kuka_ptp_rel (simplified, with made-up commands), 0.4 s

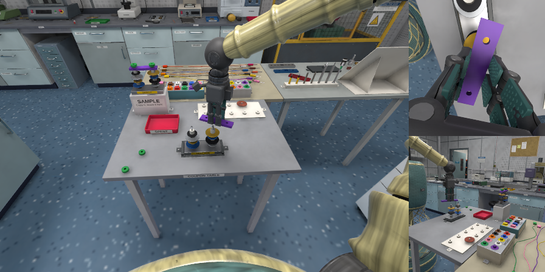R joints 147 35 30 117 -54 -59 -3, 646 -221 175, 1 -1 -100, 77 -64 1, 26. Torso joints 521. Camera 130 -24 595, 70 -20 -68, -28 -96 0

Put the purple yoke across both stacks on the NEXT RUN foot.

PTP_REL {A1 -4.50, A2 -2.03, A3 5.21, A4 -2.04, A5 -0.93, A6 -0.75, A7 -11.53}
GRIP(17.8)
